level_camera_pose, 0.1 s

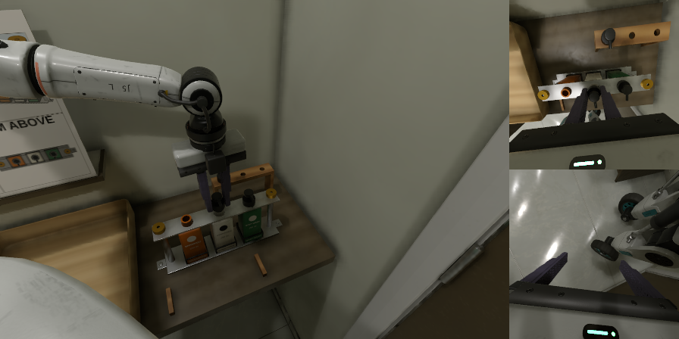R 160 886 -428, -29 94 20, 11 -18 98, 128. L -84 410 372, 0 100 1, 91 0 42, 30. Base. Head 32 40. Camera 1370, 0 64 77, 100 0 0
R540722143471594520511482598128 L479602343500600501591500542030 B500500500 E500500

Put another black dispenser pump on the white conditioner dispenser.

L479603343500600501591499542000
